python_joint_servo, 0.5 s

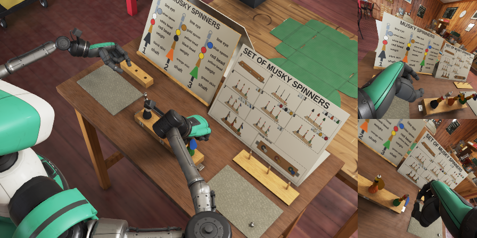R joints 98 50 -97 117 -127 74 -104, 504 -128 167, 3 -2 -100, 100 -3 3, 1, tips 18 35 106, 18 57 108, 6 45 62, -10 43 56, -22 42 51. L joints 17 60 -12 99 101 -41 27, 541 257 178, 12 -86 -50, -99 -13 0, 14, tips 15 -27 124, 15 -68 126, 6 -43 74, -10 -40 66, -21 -39 60. Torso joints 310. Base. Camera -10 -590 1181, 42 43 -80, 72 -69 1
right.servo_j([1.704, 0.872, -1.687, 2.046, -2.220, 1.296, -1.821])
right.gripper.move(0.001)
right.move_thumb(0.018, 0.035, 0.106)
right.move_index(0.018, 0.057, 0.108)
right.move_middle(0.006, 0.045, 0.062)
right.move_ring(-0.010, 0.043, 0.056)
right.move_little(-0.022, 0.042, 0.051)
left.servo_j([0.296, 1.049, -0.201, 1.735, 1.768, -0.719, 0.475])
left.gripper.move(0.014)
left.move_thumb(0.015, -0.027, 0.124)
left.move_index(0.015, -0.068, 0.126)
left.move_middle(0.006, -0.043, 0.074)
left.move_ring(-0.010, -0.040, 0.066)
left.move_little(-0.021, -0.039, 0.060)
torso.move(0.310)
base.move(0.000, 0.000, 0.000)

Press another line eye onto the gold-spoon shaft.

right.servo_j([1.675, 0.503, -1.669, 1.831, -2.258, 1.366, -1.714])
right.gripper.move(0.000)
right.move_thumb(0.018, 0.039, 0.103)
right.move_index(0.019, 0.052, 0.104)
right.move_middle(0.006, 0.044, 0.063)
right.move_ring(-0.011, 0.044, 0.055)
right.move_little(-0.021, 0.041, 0.052)
left.servo_j([0.295, 1.049, -0.201, 1.737, 1.768, -0.718, 0.476])
left.move_thumb(0.015, -0.026, 0.124)
left.move_index(0.015, -0.067, 0.126)
left.move_little(-0.021, -0.039, 0.059)
